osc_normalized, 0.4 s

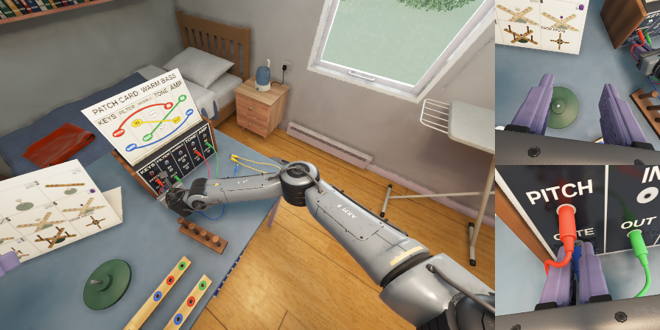R 680 92 56, 77 29 -56, 35 -94 0, 11. L 458 328 354, 64 -8 -77, -12 -99 1, 50. Base. Camera 223 -36 688, 51 -29 -81, -49 -87 0

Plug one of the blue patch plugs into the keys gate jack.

[0.090, 0.021, 0.007, 0.000, 0.000, 0.000, 1.00, 0.000, 0.000, 0.000, 0.000, 0.000, 0.000, -0.07, -0.002, -0.001, -0.001]
